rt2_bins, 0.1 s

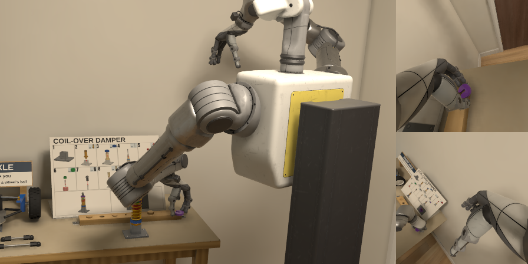R 525 -204 583, 0 0 -100, 100 0 0, 104, tips 9 -10 133, 25 112 135, 7 113 135, -11 113 131. L 586 -87 33, 0 0 -100, -18 98 0, 43, tips 14 -21 134, 25 -80 135, 7 -80 136, -11 -43 71. Base. Camera -839 1092 734, 74 -64 -21, -65 -76 6

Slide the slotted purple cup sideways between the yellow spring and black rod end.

0 128 128 128 128 128 128 0 128 128 128 128 128 128 128 128 128 128 128 128 128 128 128 128 128 128 155 128 127 128 128 129 128 128 130 127 128 128 128 128 128 128
